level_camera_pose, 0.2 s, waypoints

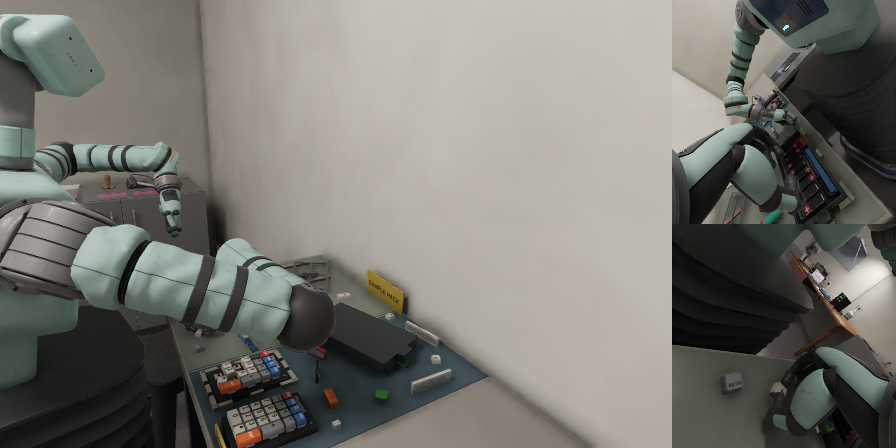R -281 492 760, 0 100 0, -96 0 27, 5, tips 15 26 90, 16 50 92, 5 37 59. L -402 342 959, 0 100 0, -55 0 83, 17, tips 14 -19 91, 14 -60 92, 5 -37 62. Base. Camera 1297, 1 30 95, 100 -2 0
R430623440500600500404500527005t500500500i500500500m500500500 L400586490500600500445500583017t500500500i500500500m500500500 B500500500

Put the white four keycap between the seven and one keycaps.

R430623440500600500404500528000t500504499i500497499m500500497 L400586490500600500445500584017t500501500i499500501m500500499
